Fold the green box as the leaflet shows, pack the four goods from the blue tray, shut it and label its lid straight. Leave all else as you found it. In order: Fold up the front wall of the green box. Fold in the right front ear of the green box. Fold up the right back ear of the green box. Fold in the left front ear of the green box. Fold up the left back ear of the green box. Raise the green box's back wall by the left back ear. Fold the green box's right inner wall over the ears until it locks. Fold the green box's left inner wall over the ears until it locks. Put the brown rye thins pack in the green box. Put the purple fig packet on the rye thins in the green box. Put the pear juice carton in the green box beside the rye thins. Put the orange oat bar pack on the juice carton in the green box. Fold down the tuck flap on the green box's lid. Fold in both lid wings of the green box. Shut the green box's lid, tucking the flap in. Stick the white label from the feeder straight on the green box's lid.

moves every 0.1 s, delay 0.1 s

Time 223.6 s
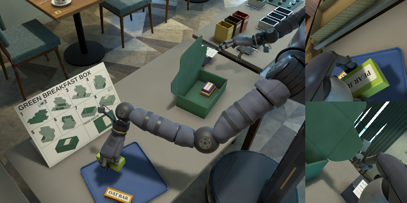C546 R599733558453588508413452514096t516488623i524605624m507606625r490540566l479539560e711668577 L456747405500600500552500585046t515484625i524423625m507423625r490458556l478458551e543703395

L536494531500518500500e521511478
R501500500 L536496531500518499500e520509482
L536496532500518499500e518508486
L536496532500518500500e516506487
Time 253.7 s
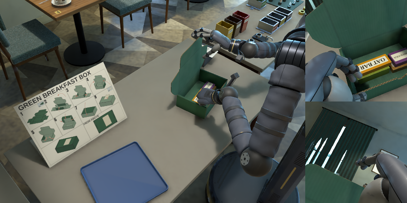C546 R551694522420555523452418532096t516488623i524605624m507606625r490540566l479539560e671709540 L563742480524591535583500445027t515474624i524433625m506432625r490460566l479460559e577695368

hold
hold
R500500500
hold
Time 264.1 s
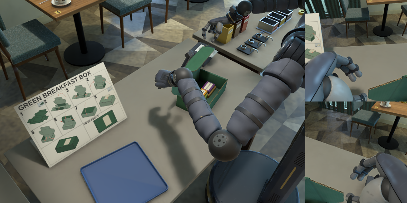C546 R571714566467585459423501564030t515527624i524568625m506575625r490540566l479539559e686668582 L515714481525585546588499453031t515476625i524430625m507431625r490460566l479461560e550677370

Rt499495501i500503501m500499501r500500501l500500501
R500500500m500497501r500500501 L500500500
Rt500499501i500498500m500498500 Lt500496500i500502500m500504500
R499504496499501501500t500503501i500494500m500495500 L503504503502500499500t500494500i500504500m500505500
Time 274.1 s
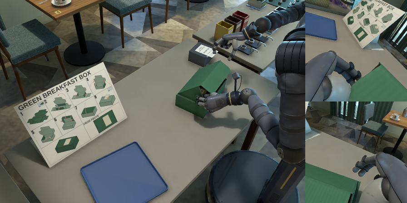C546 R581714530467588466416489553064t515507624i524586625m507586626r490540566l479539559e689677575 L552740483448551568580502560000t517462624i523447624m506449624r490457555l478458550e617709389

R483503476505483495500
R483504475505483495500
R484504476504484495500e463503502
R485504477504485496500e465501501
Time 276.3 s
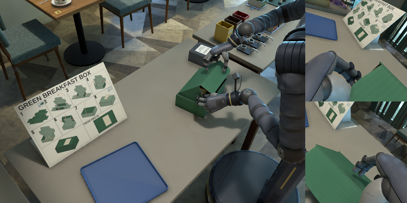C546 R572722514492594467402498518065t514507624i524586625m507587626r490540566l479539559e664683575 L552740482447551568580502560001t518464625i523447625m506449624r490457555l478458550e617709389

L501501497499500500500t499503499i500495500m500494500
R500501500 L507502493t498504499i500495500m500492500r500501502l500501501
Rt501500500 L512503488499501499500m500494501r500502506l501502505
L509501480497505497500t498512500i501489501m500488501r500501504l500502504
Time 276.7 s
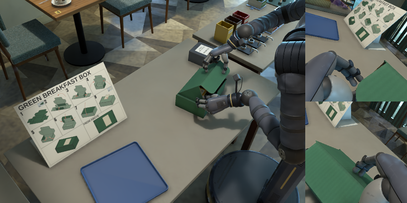C546 R572724514493594467402499518065t515507624i524586625m507587626r490540566l479539559e664684574 L553741480448553567580503560014t516469624i523441624m506441624r490457557l478459551e618709387

L501497474495509496500t499510500i501489501m500489501r500503504l501501506
L493493472493512495500t500506500r500502504
L488491475492514494500i500497500m501497500l501501504e468479459
L487490485491516495500t500507500i500491500m501492500l500500502e461481467
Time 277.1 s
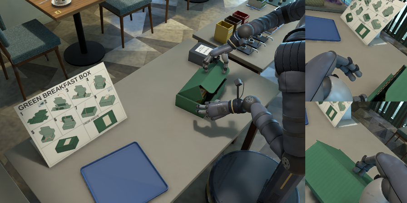C546 R572724514493594467402499518065t515507624i524586625m507587626r490540566l479539559e664684574 L554740469461561569588502548034t515478624i524430626m506429625r490461563l479460558e615703374

L487491494491516497500t500516500i500483500m500484500r500500502e460484477
L487492499491516499500t500523500i500477500m500477500e460486484
Rt499500500 L487492502490516500500t500526500i500475500m500474500
L487492503490516500500t500520499i500481499m500480500r500499501
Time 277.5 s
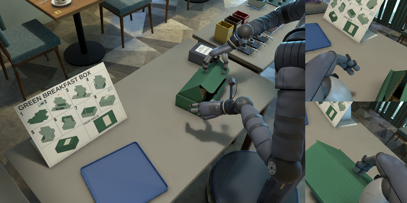C546 R572724514493594467402499518065t516506624i524586625m507587626r490540566l479539559e664683574 L549737467480572567597503525072t515496624i524409626m506410626r490461565l478461559e598695363

L487492503490516500500m500488499
L488492503491516500500t500504499
L488493503491516500500
L488493504491516500500
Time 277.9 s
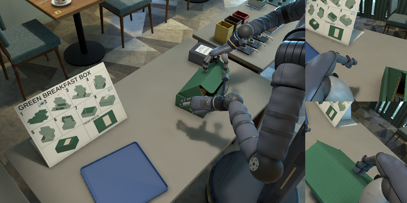C546 R572724514493594467402499518065t515506624i524586625m507587626r490540566l479539559e664684574 L544734468495581559600505501096t515512623i524396625m506394625r490460566l478460559e581689360

Rt499501500 L487492504490516500500i500498499
L487492504490516500500
L487492504491516500500
L488493503491516500500
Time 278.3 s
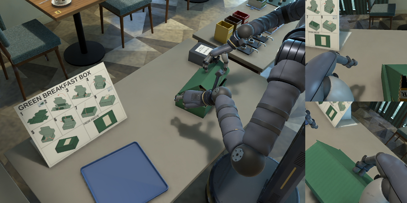C546 R572724514493594467402499518065t515506624i524586625m507587626r490540566l479539559e664684574 L539731469507588546597504476096t515512623i524398626m506393625r490460566l478460559e566680360

L488493504491516500500
L488493504490516500500
L489493504491515500500
L493495502494510500500
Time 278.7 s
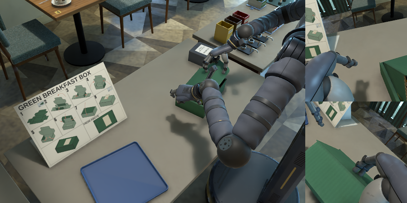C546 R572724514493594467402499518065t515507624i524586625m507587626r490540566l479539559e664684574 L534728470516594530589500454096t515512623i524399626m506393625r490460566l478460559e554673363

hold
L501500500
hold
hold
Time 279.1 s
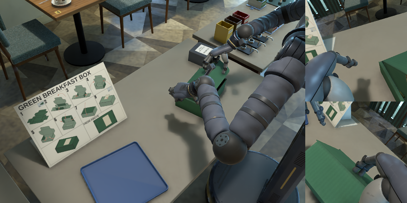C546 R572724514493594467402499518065t515507624i524586625m507587626r490540566l479539559e664684574 L533727470518595526586498448096t515512623i524399626m506393625r490460566l478460559e551671364

Rt501500500
hold
L500501501
hold
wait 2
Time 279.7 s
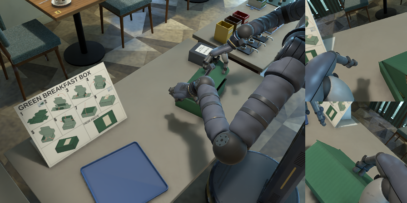C546 R572724514493594467402499518065t515507624i524587625m507587626r490540566l479539559e664684574 L533728471518595526586498448096t515512623i524399626m506393625r490460566l478460559e551671365

L495497503497507500500
L490495507494514500500
L486495511494517500500
L487498514495518500500
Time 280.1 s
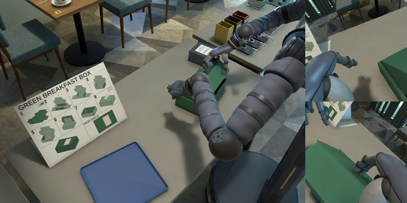C546 R572724514493594467402499518065t515507624i524587625m507587626r490540566l479539559e664684574 L531726472520596520580496440096t515512623i524399626m506393625r490460566l478460559e548670367

L487499516496519500500
Rt499500500 L487499518497519500500
L486501521499518499500
L486503524501518499500
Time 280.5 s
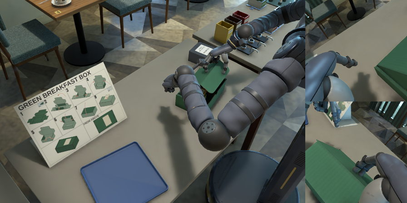C546 R572724514493594467402499518065t515507624i524587625m507587626r490540566l479539559e664684574 L525726479525597507558491419096t515512623i524399626m506393625r490460566l478460559e542671376

L486503525502519500500
Ri499500500 L487503525502519500500
L487503525502519499500
L487504526502518499500
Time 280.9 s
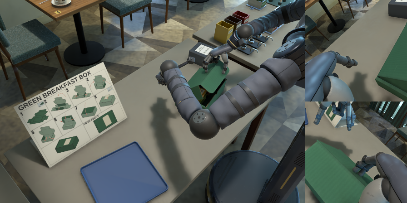C546 R572724514493594467402499518065t515507624i524587625m507587626r490540566l479539559e664684574 L519727490527596502533492406096t515512623i524399626m506393625r490460566l478460559e537674388

L488505526502518500500
L490506526502519501500
L494509527503519501500
L499511528504518501500
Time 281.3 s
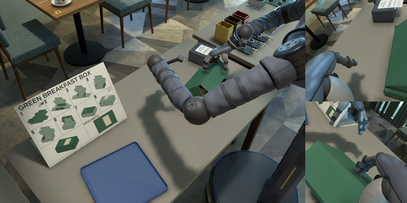C546 R572724514493594467402499518065t515507624i523587625m507587626r490540566l479539559e664684574 L515730500528596497510494401096t515512623i524399626m506393625r490460566l478460559e534676405

L506515528504518503500
L512519529505518504500
L517523530505517504500
L519524530505517505500e509506536
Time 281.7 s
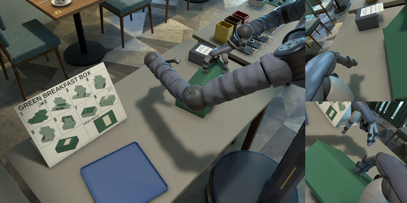C546 R572724514493594467402499518065t515507624i523587625m507587626r490540566l479539559e664684574 L518737513524597496479501402096t515512623i524399626m506393625r490460566l478460559e535679422

L521524530506517505500e511505536
L522524528506516504500
L525524520504512503500
L526522511503507502500
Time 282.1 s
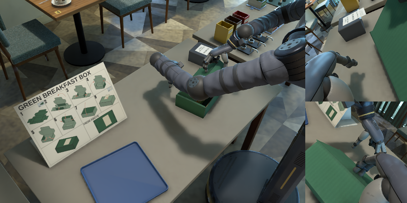C546 R572724514493594467402499518065t515507624i523587625m507587626r490540566l479539559e664684574 L527748526517598499456507410096t515512623i524399626m506393625r490460566l478460559e540682438

L525518503502503502500
L523514498
L519509495500500500500
Ri501500500 L514506494
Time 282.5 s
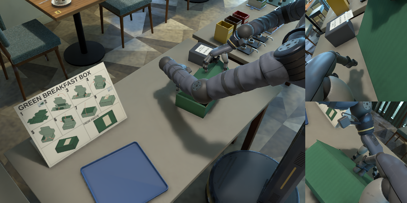C546 R572724514493594467402499518065t515507624i523587625m507587626r490540566l479539559e664684574 L537755527515599500452507413096t515512623i524399626m506393625r490460566l478460559e544687439

L508502496
hold
hold
hold
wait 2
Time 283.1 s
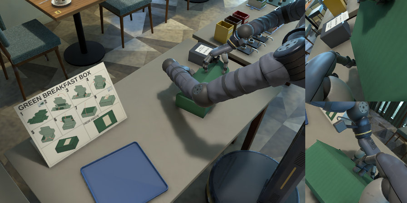C546 R572724514493594467402499518065t515507624i524587625m507587626r490540566l479539559e664683574 L540756526515599500452507412096t515512623i524399626m506393625r490460566l478460559e545689436

L499499500
R500499499
Rt501500500
Ri499500500
hold
R501501500500500501500t500501500i500499500m500499500
R502504500501500506500t500506500i500496500m500497499
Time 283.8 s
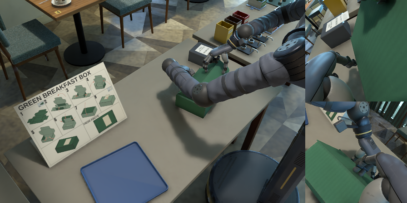C546 R572724514493594467402499518065t516507624i523587625m507587626r490540566l479539559e664684574 L540756526515599500452507412096t515512623i524399626m506393625r490460566l478460559e545689436

R503507500502500512500t500508500i500495500m500496499r500500498l500501498
R504509499503499516500r500500497
R505510499503499518500t500507500i500495500m499496500
R504510500503498519500t500506500i500494500m499496500l501500499
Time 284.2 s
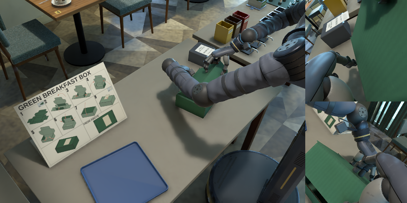C546 R572726513479593469403483517058t516511625i524585625m507584625r490540564l478540558e672686572 L540756526515599500452507412096t515512623i524399626m506393625r490460566l478460559e545689436

R504511500503496519500m500496500
R503511502502494518500t500505499i500494500m500496500
R501511503501493517500t499506499i500495500m500497500
R499511504501493517500t499507499i500495500m500496500
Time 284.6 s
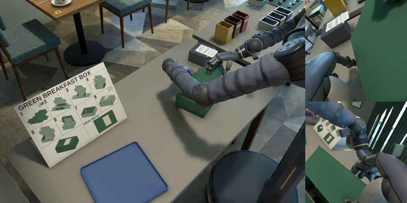C546 R573729513456585471410457511050t516515625i524580625m506580625r491540561l479540557e685690566 L540756526515599500452507413096t515512623i524399626m506393625r490460566l478460559e545689436

R499511504500491517500t499508500i500495500m500496500
R499510504500490516500t499509499i500495499m500495499r499501500l500500499 Li501494498
R498511506500490514500t499499500i500501500m500500501r499500506l500499503
R499514505499492512500t498497500m500502501r499500504l500499503 Li502493498
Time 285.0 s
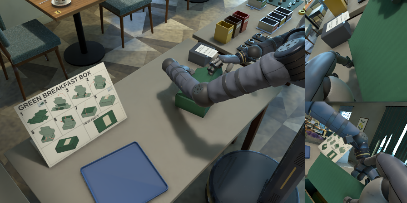C546 R573732513441573465423436499040t517520624i524574625m506575625r491541560l479540557e693696556 L540756526515599500452507412096t514512623i522399626m506393625r490460566l478460559e545689436

R501515503498495509500t497496500r500500504 Lt502501500i503493498
R503509501499498505500t495497500m500501500r500500504
R502504501500499502500t495497500 Li502497499
Rt495498500r500499504
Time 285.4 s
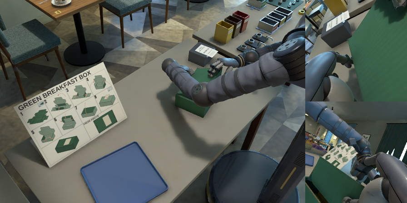C546 R574736514435565460431428494043t518518624i524576625m506576626r490541564l479539559e695700548 L539756526515599500452507412096t515512623i523393624m506393625r490460566l478460559e545689436

Rt495498500 Li503498499
R499502501t495499500
R502506499500501500500t494499500
R504510498500502499500t494495500i500505500m500505500 Li503499500
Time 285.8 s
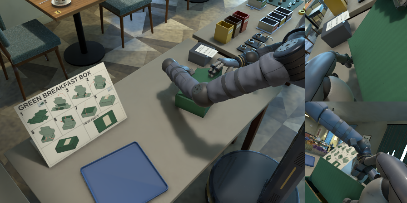C546 R574736514435564459432427493045t517516624i524576625m506577625r490540568l479539560e695700547 L539756526515599500453507412096t515512623i523393624m506393625r490460566l478460559e545689436

R505509497501504494500t494487500i500511500m500511500r500500499
R505505496503506490500t496486499 Li502500500
R505500496504507487500t497488499
R505498495503508485500t499494499r500500498
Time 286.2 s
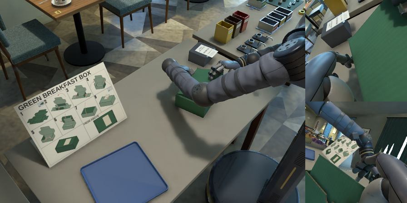C546 R576739513438569462427431495060t513508625i524584625m506584626r490540569l479539560e697700547 L539756526515599500453507412096t515512623i524392624m506393625r490460566l478460559e545689436

R504497496503509484500t503502500e485485531 Li501501500
R504497496504509483500t504505501r500500498
R504497497504509483500t503505501
R504499496504508484500t502503500 Li500501500
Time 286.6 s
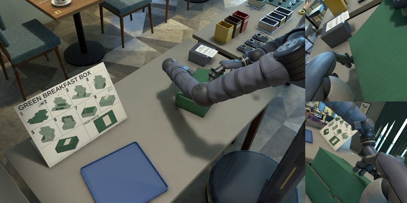C546 R578739511453585475412452503069t513503624i524587625m506587625r490540567l479539560e691694560 L540756526515599500452507412096t515512623i525393624m506393625r490460566l478460559e545689436

R505504496503506488500
R506511496502504492500
R506517496 Li500502501
R505520497m500496500 Li500505502
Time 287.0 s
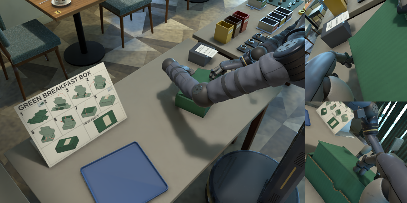C546 R581741510467593482406468510068t515506624i524588625m506591625r490540566l479539560e686694562 L540756526515599500452507412096t515512623i524394623m506393625r490460566l478460559e545689436

R504520498m500495500 Li500506502
R503518498m500494499 Li500506502
R502515499m500493499 Li500505501
R501512500 Li500505501
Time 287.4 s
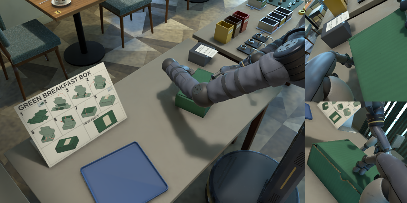C546 R582748509467593483406469510068t515506624i524588625m506590625r490540566l479539560e688696558 L540756526515599500452507412096t515512623i524398625m506393625r490460566l478460559e545689436

R501508500m500494500
R501505500500500499500 Li500504501
Rm499494501 Li500505502
hold
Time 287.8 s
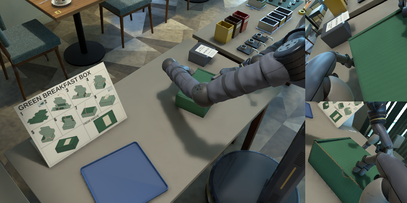C546 R582751509467593483406468510067t515506624i524587625m507589624r490540566l479539560e688697557 L540756526515599500452507412096t515512623i523402626m506393625r490460566l478460559e545689436

Li500503500
Rm499494501 Li500501500
R501502500t500505500i500495500m500493501 Li500499499
R501490500t500513500i500487500m500487501 L496498502
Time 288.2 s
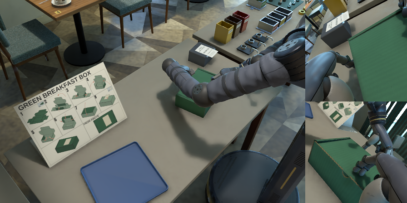C546 R582751509466593483406468510067t515506624i524587625m506588625r490540566l479539560e688697557 L540756526515599500452507412096t515512623i523405627m506393625r490460566l478460559e545689436

R501477502t500513500m500488500 L491495505500499500500i501498499
R501467508501502502500t500511500i500488500m500488500e501488513 L489490507i501494499
R504468516503505505500t500508500i500495500m500495500 L489486506500499500500i501492498
R507480527506508508500t500502500i500495500m500495500 L491478501500499500500i500493498
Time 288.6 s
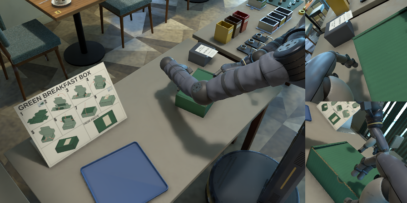C546 R583742510466593484406468511041t515519624i524574625m506576625r490540566l479539560e689694560 L537754527516599500453507412096t515512623i523401626m506393625r490460566l478460559e544687438

R510493536507510511500t500502500m500496500 L493472496i500496499
R511501540508512512500m500498500 L494471492e486489485
R511503541508512512500t501513498i499494499m500493498r500500498l500501498e531497481 L494473489500501501500t499496501i500507501m500505500
R510503541508512512500t500503499i500498499m500497499r499500500l500501500e527499479 L493480482500501502500t499488501i500515501m500513500
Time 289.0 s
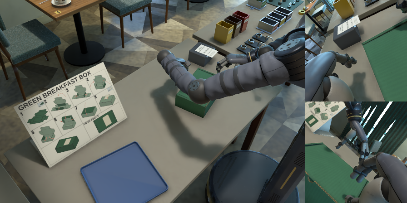C546 R586737525452588498414453520032t515523624i524569625m506570625r490540566l479539560e701691557 L533743526515599500454507412096t516512623i524394624m506393625r490460566l478460559e540683435

R510503541509512513500t501512497i499494499m500493498r500500498l500500499e523502477 L492487475500502503500i500514500m500513500
R510504540509512513500t499495501i500503501m500503501r500500501l500500501e517504478 L492493471500502504500t500487500i500512500m500513500
R510503539508512512500e510503484 L493495470500502505500t500488500i500513500m500512500
R510503540508513512500i501504501e504503491 L494497470500503504500t500487500i500513500m500512500
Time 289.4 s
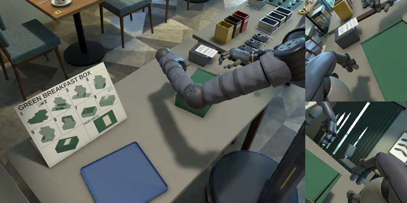C546 R590738544438577518428436527018t516532622i523565625m506565624r490540565l478539559e711691549 L530737517511599500451505413076t515500624i524410625m506408625r490460566l478460559e536681424

R510503541509513513500 L493498470500503504500t500487500i500512500m500512500
R509503540509512513500 L493497471500502504500t500489500i500510500m500512500
R508503539508511512500 L493497472500502504500t500490500i500505500m500510500
R508503537507511511500 L494498475500502503500t500496500i500504500m500505500
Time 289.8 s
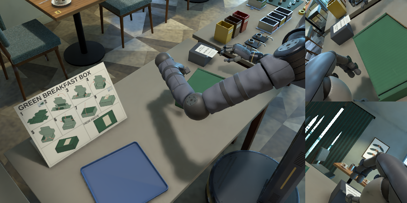C546 R594739562431561539447421530029t515525624i524569626m506569625r490540566l478539559e711692546 L527735504504600500448502415045t515484624i524426625m506423625r490460566l478460559e535679411

R507502532506510510500 L495498481500502503500t500497500m500503500
R504501519504506506500 L498499490t500501500i501500500m500500501
Lt500496500i500502500m500503500r500500499
L500500500t500498500i500501500m500501500r500500501
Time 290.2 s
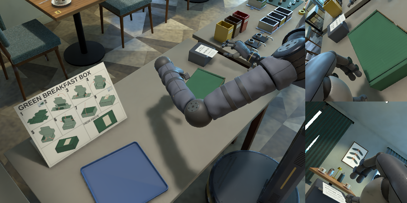C546 R597739575429547552462412528029t515525624i524569626m506569625r490540566l478539559e708695546 L524734496499600500446500416035t515479624i524430625m506429625r490460566l478460559e535678403

Lt500496499i499502500m500502499r500500499
R499502500i500499500 Lt500499500i500499500m500499500r500500501
R494511503t501505499i500497499m500498499 Lm500499500
R490520506t500502500i500499500m500498500
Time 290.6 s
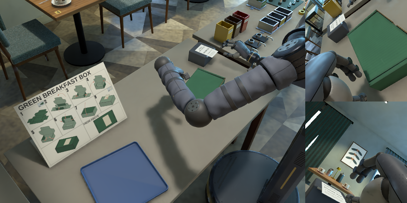C546 R597739575429547553462412528029t515525624i524569626m506569625r490540566l478539559e707695545 L524734496499600500446500416031t515476624i523431625m506431625r490460566l478460559e535678403

R486524508t500504500i500498500
R485522509t500501501m500498501
R485514510t500502500m500499500
R486506510t501506498i499496499m500496499r500500498l501500498
